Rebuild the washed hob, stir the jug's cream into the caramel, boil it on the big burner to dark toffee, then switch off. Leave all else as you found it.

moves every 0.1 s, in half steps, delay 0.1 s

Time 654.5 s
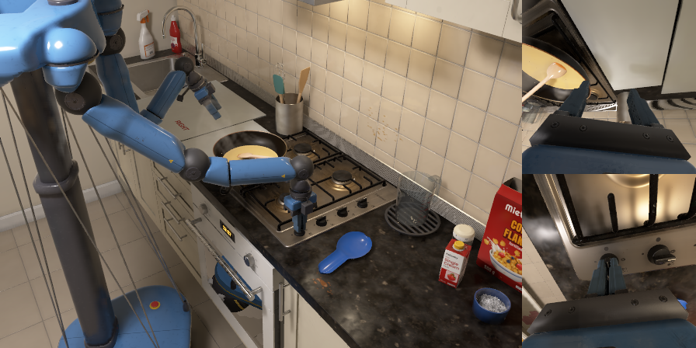C533 R527756572500600500585500553009e448687563 L455721713550587502496500600070e378717667

hold
hold
hold
hold
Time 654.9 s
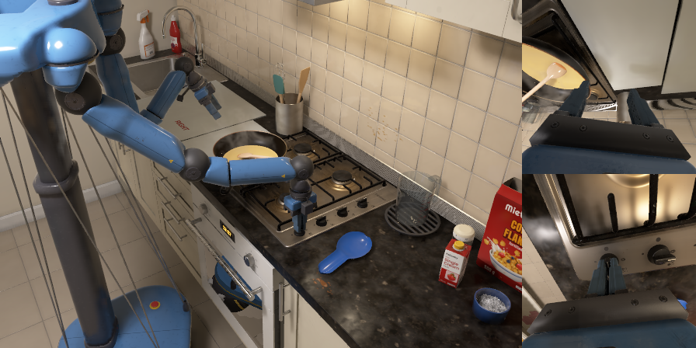C533 R527756572500600500585500553009e448687563 L455721713550587502496500600070e378717667

hold
hold
hold
hold
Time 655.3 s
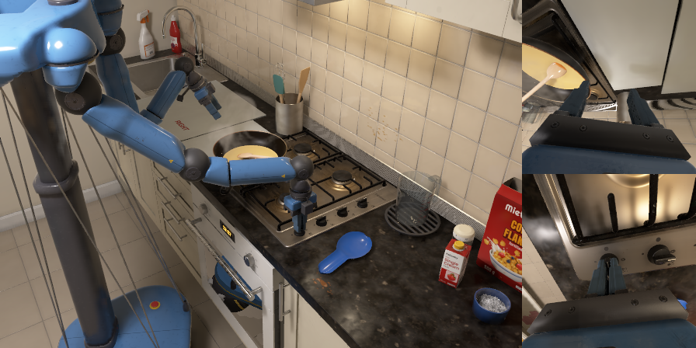C533 R527756572500600500585500553009e448687563 L455721713550587502496500600070e378717667

hold
hold
hold
hold
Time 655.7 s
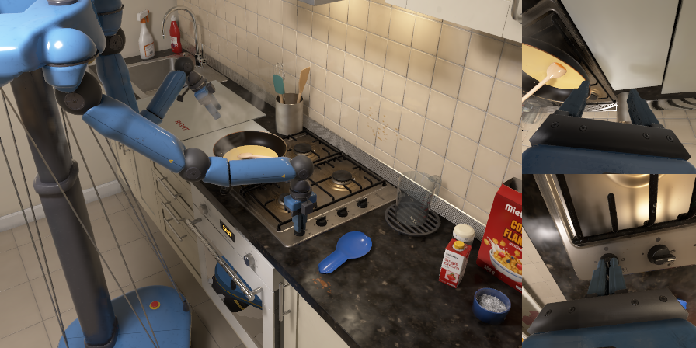C533 R527756572500600500585500553009e448687563 L455721713550587502496500600070e378717667

hold
hold
hold
hold
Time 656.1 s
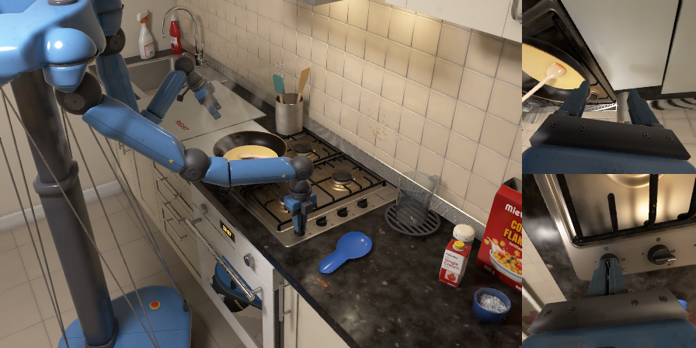C533 R527756572500600500585500553009e448687563 L455721713550587502496500600070e378717667

hold
hold
hold
hold
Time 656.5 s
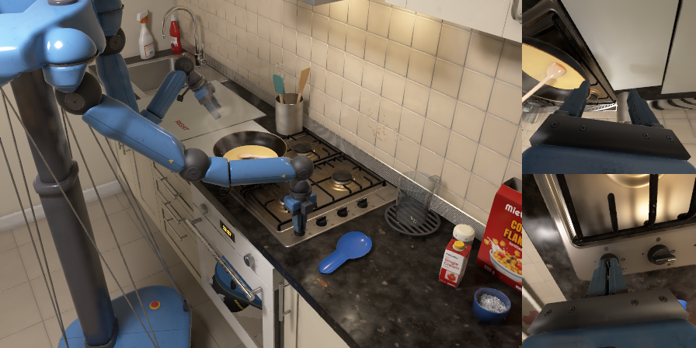C533 R527756572500600500585500553009e448687563 L455721713550587502496500600070e378717667

hold
hold
hold
hold
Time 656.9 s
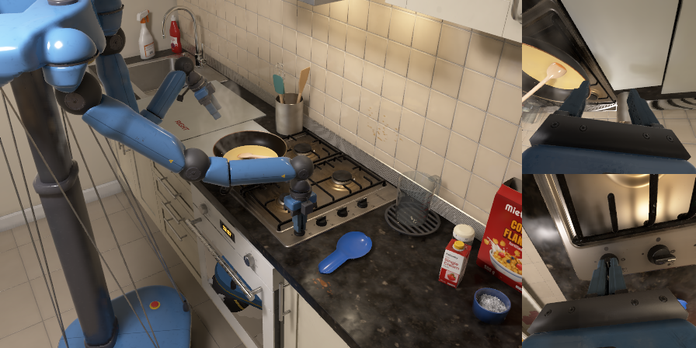C533 R527756572500600500585500553009e448687563 L455721713550587502496500600070e378717667

hold
hold
hold
hold
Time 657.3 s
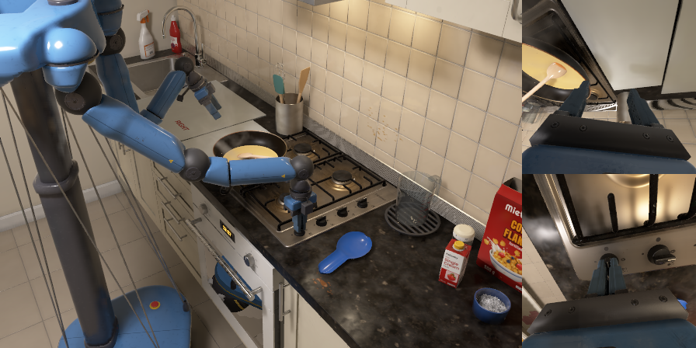C533 R527756572500600500585500553009e448687563 L455721713550587502496500600070e378717667

hold
hold
hold
hold
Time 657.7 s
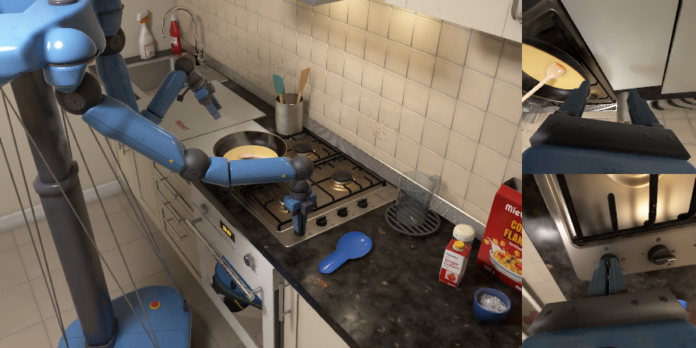C533 R527756572500600500585500553009e448687563 L455721713550587502496500600070e378717667

hold
hold
hold
hold
